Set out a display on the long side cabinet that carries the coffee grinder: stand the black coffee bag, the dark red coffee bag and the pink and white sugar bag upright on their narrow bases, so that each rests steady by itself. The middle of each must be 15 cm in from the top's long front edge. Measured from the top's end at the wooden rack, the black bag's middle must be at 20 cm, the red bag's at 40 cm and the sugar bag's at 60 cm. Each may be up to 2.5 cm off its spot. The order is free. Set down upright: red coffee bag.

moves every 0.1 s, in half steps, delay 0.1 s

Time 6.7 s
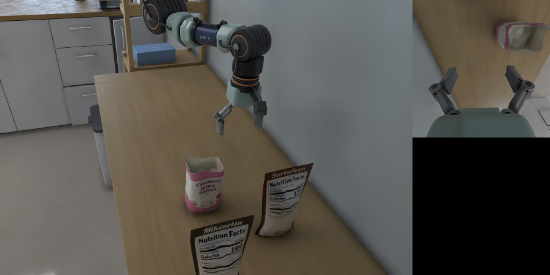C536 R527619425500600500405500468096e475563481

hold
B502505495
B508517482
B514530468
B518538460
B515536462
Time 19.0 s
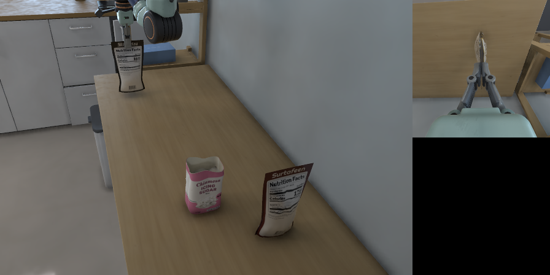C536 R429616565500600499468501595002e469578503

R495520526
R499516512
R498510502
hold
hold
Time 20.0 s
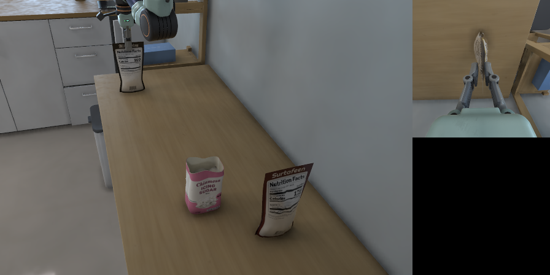C536 R428620571500600500468500595019e467578507

R500488500500500500540
R500478498500500500540
R500470494500500500540
R501470484500500500528
R506478466
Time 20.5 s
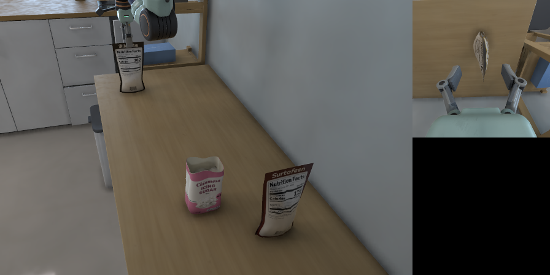C536 R428615570500600500468500595089e467578508

R509488443
R512494417
R513498397
R517502389
R515502389
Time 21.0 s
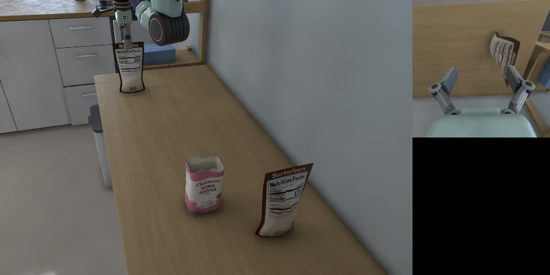C536 R431612550500600501468499595096e476577496

R515500391
R517500391
R519502391
R519502391
R521500393
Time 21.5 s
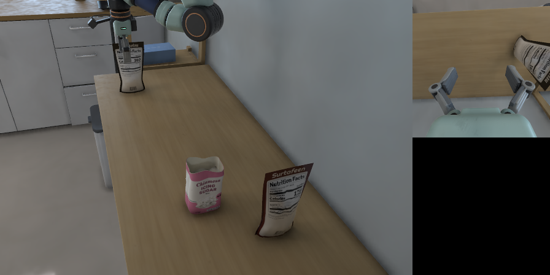C536 R435613521501600501468499595096e501569490

R523500399
R527502403
R532502408
R542500410
R548500416
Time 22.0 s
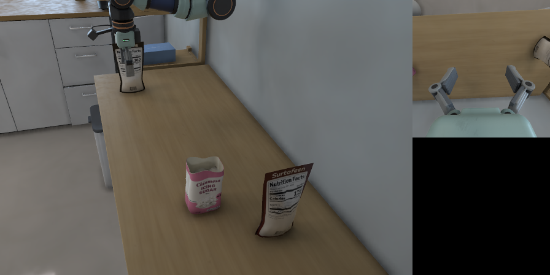C536 R442613496500600502468498595096e512563525

R558502417
R562502421
R570500423
R578500420
R584502420
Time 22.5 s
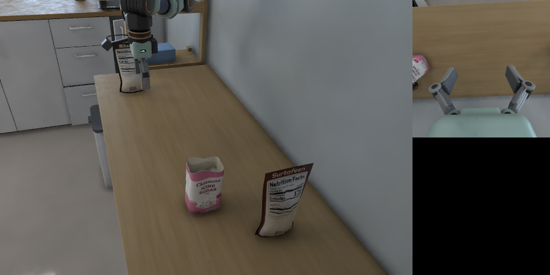C536 R459613475499600501468499595096e480566549

R586502422
R586500424
R587500426
R588500424500498498500
R588500424
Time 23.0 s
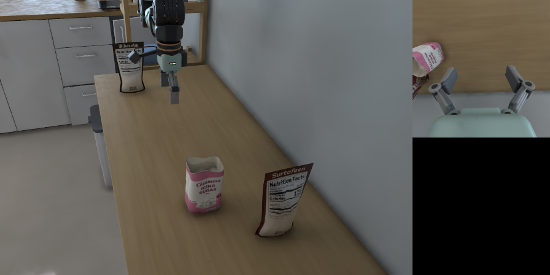C536 R481613456499600500468499595096e462575529

R588498422
R584498424
R582500424
R586500422
R586498422
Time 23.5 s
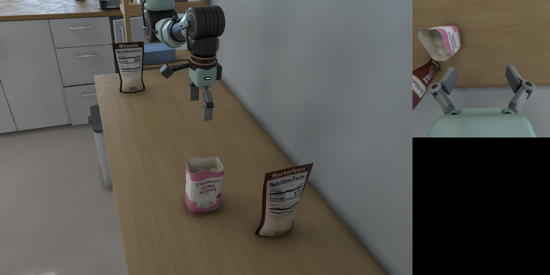C536 R503613436499600501467499594096e469578503

R584498422498498498500
R582498424
R582500422
R584500420
R584498420
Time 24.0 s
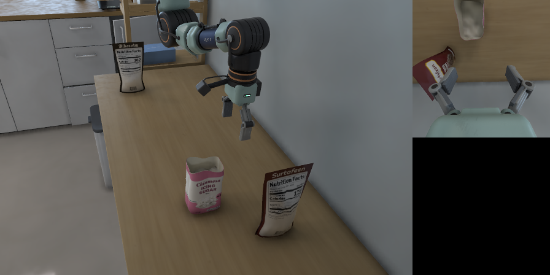C536 R525613416499600501466499594096e484572481

R582498424
R580500424
R571500431
R557498443
R538498462
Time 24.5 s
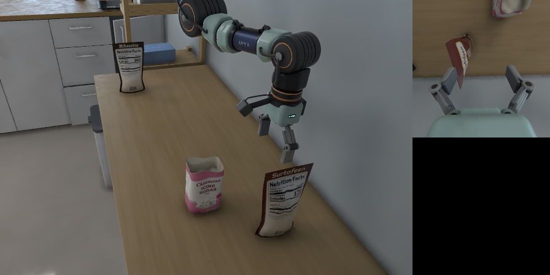C536 R546614398499600501466499594096e500557461

R523496477
hold
R502500496
hold
hold
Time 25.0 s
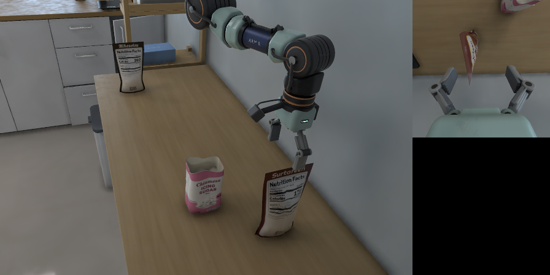C536 R550613394499600500466500594096e505550455

R505510482
R508520466500500498462
R510522461
R507522472500500500460
R505516482498500500460
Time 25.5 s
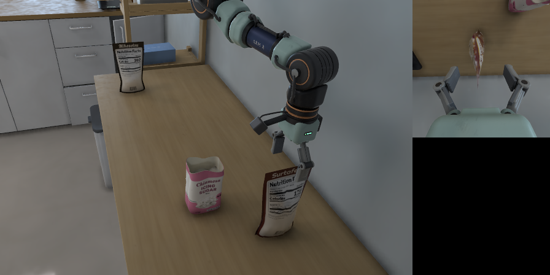C536 R551618387500600500466500594083e508543449

R502508492498500500460
R500506500500500500471
R502500498
hold
R500500500500500500466
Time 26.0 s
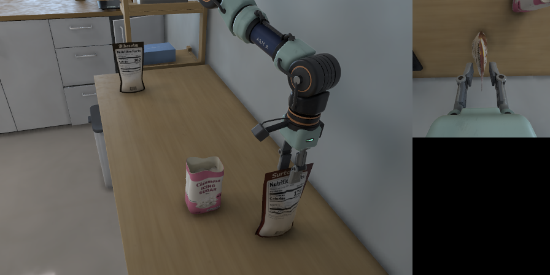C536 R552619386500600500466500594034e510535445

hold
hold
hold
hold
hold
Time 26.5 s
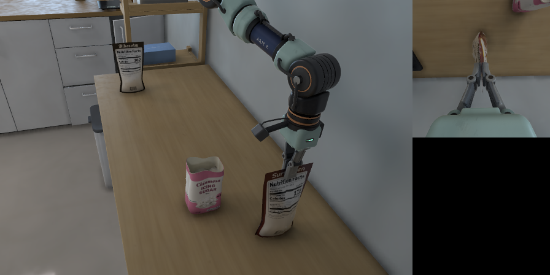C536 R552619386500600500466500594003e510535445

R500496500
R500478500
R500460498
R500468498
R500486500
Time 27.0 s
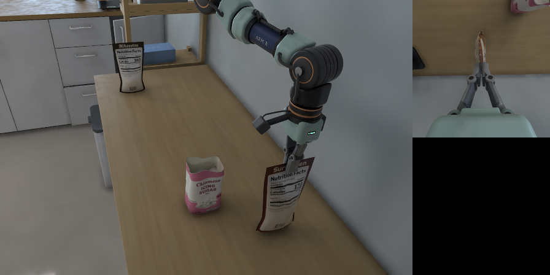C536 R552614386500600500466500594002e509539447

hold
hold
R495500512
R487500531
R477502557
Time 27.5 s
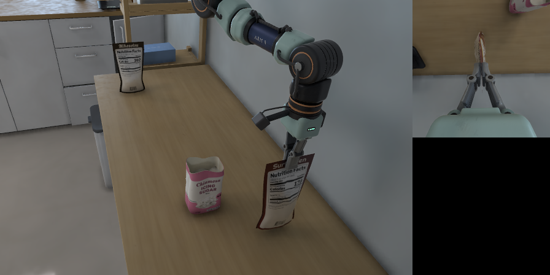C536 R551613387500600500466500594002e508542448

R470502578
R458502594
R453502602
R447502603
R445502599
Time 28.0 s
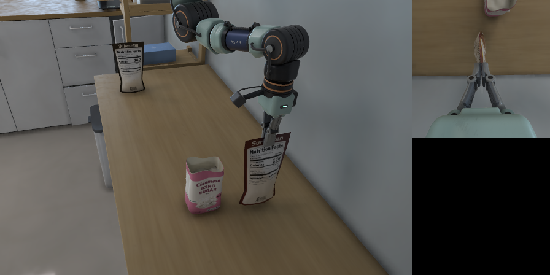C536 R541613410501600499466501594002e496564469

R436502591
R430502587
R422502582
R416500576
R409500570502502502500
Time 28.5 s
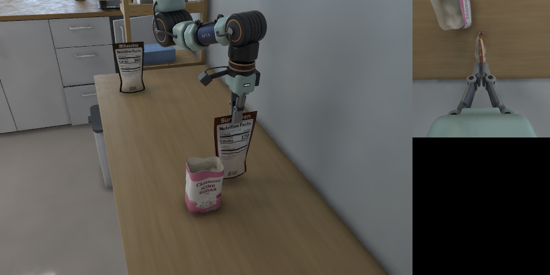C536 R522613434501600499466501594002e480575491

R409502564
R407502562
R405502563
R405502563
R403502563
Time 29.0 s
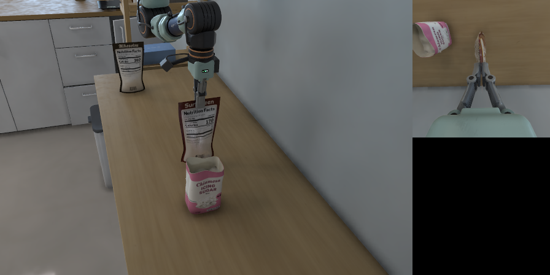C536 R498613451501600500467500594002e464578513

R403500561
R403502559
R405502561500502502500
R403502565
R405500567
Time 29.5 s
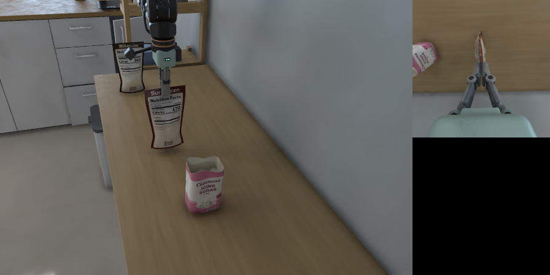C536 R472613468501600500467501594002e461571539

R409500564
R415502566
R423502566
R429502569
R437502571
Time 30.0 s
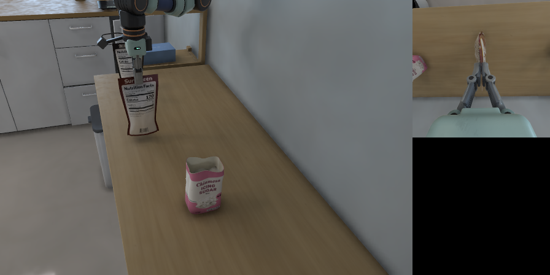C536 R451613485501600499467502595002e494564547

R448500579
R460500586
R476502589
R490502593
R504504590
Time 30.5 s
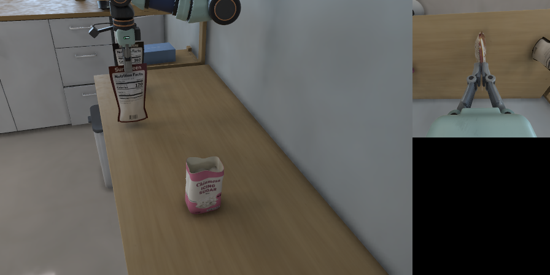C536 R440613506500600498467502595002e516563511

R514510583
R517516565
R516522549
R512524531
R505520514
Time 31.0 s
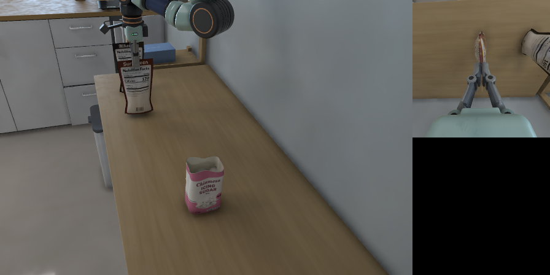C536 R444617523499600499468500595002e507564480

R500514504
hold
hold
R500502500500500500540
R500500500500500500540
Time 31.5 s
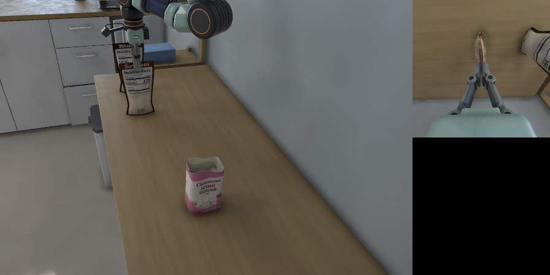C536 R444619524500600500467500595002e506564479

R500498500500500500540
R500496500500500500540
R500488500500500500540
R498478498500500500540
R496474490500500500539
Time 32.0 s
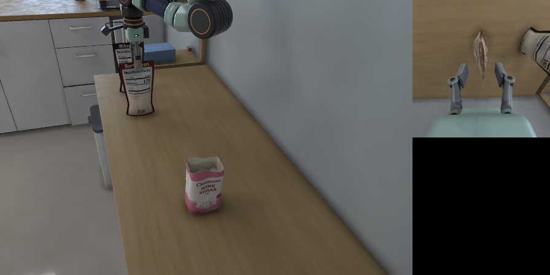C536 R444617524500600500467500595064e506564478

R493476480
R488484467
R484492451
R485496431
R488498416
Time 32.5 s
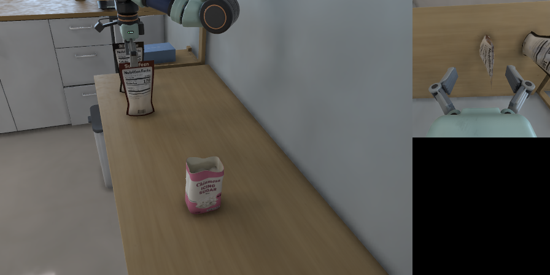C536 R441613515500600501467499595096e513563490

R500500408
R514502407
R528502411
R538500412
R548500410
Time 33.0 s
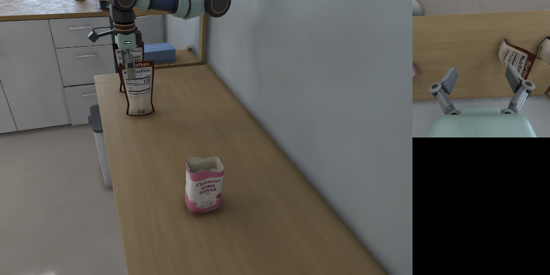C536 R444613491499600502467498595096e508564532

R554500411
R558504411
R562506411
R566512411
R568516411
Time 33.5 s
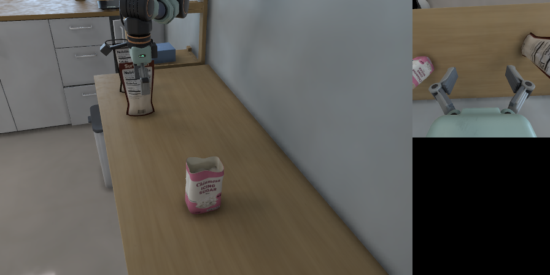C536 R459614468499600501467499595096e476570543

R566522415
R566526413
R566528415
R566530413
R564530413
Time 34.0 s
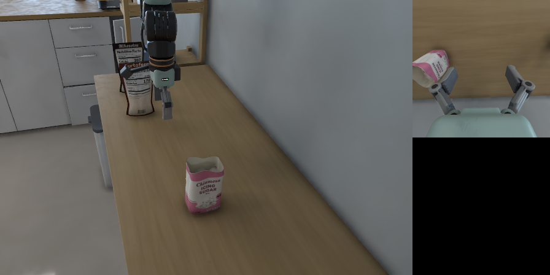C536 R477620446499600501467499595096e465577522

R562530413
R562528413
R564526411498498498500
R564522411
R562518411
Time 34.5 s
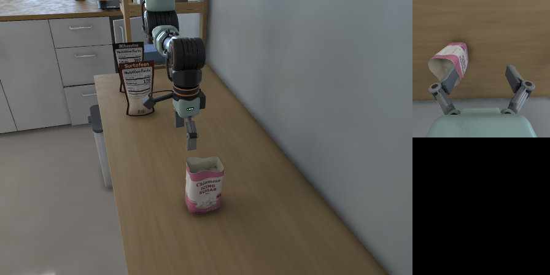C536 R493628423499600501467499594096e470577498

R552512421
R543506436
R528502459
R515500477
hold
